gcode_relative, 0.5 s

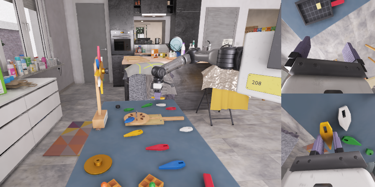R 207 -595 804, 0 0 -100, 73 68 0, 28. L 488 235 1048, 10 -30 -95, -93 -37 2, 94. Base. Camera 857 248 1159, -49 -82 -30, -85 52 -1

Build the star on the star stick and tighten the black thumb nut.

T1 G91 G1 X26.0 Y24.4 Z11.1 A-0.1 B0.0 C-20.4 S0.0
